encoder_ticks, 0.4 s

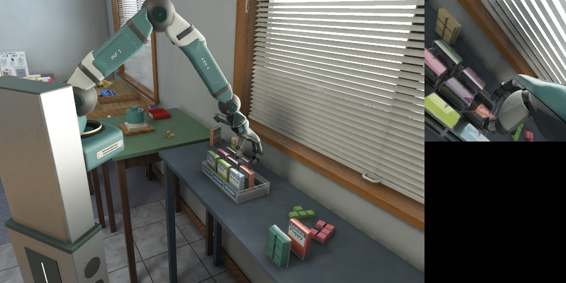R joints 52 41 106 4 -16, 407 -430 128, -21 0 -98, 77 -62 -17, 39, tips 16 20 123, 22 74 125, 5 75 125. Torso joints 777. Base. Camera -582 -727 643, 84 37 -39, 41 -91 2
2635,2517,3255,2097,1866,39,16,20,123,22,74,125,5,75,125,777,0,0,2048

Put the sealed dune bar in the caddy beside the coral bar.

2561,2510,3168,2263,1569,44,16,17,124,22,76,125,5,77,126,777,0,0,2048
